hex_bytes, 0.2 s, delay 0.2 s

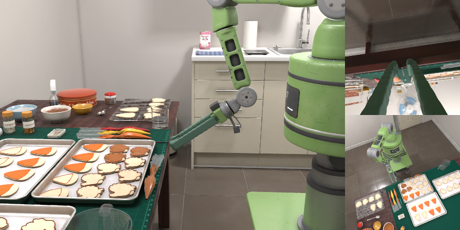R 11 508 1346, -82 58 6, -8 0 -100, 26. Camera 517, 0 28 96, 100 1 0

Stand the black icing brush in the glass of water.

800800800800800800FFF
